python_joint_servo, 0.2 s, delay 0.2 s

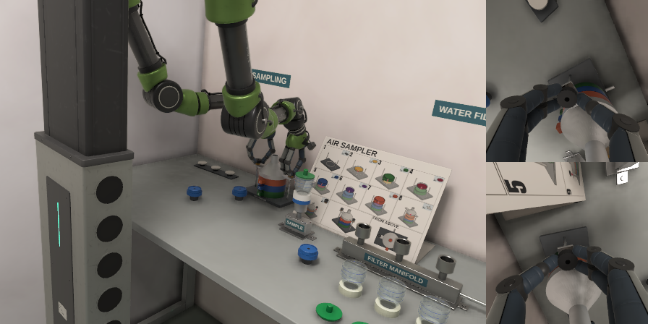R joints -18 19 74 -16 -60 -152, 619 -72 129, -7 1 -100, -99 11 7, 18, tips 0 -19 146, 12 16 147, -12 17 147. L joints -12 19 74 16 -61 153, 619 88 129, -6 4 -100, 81 -58 -7, 18, tips 0 20 145, 12 -15 147, -12 -15 146. Torso joints 825. Base. Camera -529 -871 582, 71 64 -30, 69 -72 9
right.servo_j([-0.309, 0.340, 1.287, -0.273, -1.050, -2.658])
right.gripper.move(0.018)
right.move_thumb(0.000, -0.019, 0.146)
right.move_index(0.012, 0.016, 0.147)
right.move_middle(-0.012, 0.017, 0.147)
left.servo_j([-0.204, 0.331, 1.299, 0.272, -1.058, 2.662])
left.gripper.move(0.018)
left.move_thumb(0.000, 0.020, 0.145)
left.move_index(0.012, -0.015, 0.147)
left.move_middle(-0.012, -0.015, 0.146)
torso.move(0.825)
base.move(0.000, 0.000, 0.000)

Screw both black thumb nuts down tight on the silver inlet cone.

right.servo_j([-0.370, 0.481, 1.071, -0.629, -1.518, -1.607])
right.gripper.move(0.001)
right.move_thumb(0.000, 0.001, 0.139)
right.move_index(0.012, 0.005, 0.142)
right.move_middle(-0.012, 0.005, 0.143)
left.servo_j([-0.143, 0.472, 1.084, 0.635, -1.521, 1.618])
left.gripper.move(0.001)
left.move_thumb(0.000, 0.002, 0.139)
left.move_index(0.012, -0.003, 0.142)
left.move_middle(-0.012, -0.005, 0.142)
